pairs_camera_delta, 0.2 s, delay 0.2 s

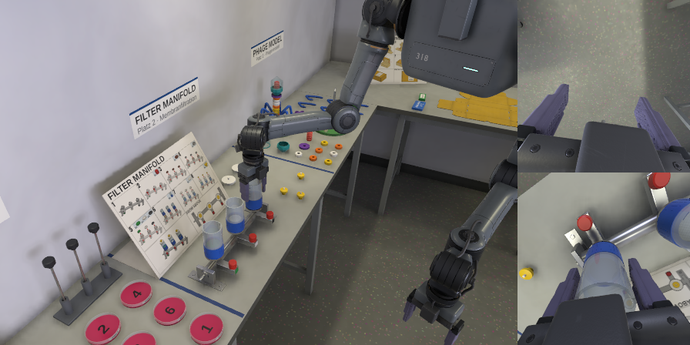R -18 67 1289, 0 83 56, -71 39 -58, 67. L 413 384 938, 0 83 56, -65 -42 63, 94. Base. Camera 904, 0 -83 -56

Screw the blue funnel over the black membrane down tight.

R: position x=+0 y=+0 z=+0 rotation rx=+0.1 ry=-40.0 rz=-27.4 | L: position x=+0 y=+0 z=+0 | base forward=+0 left=+0 turn_left=+0.0
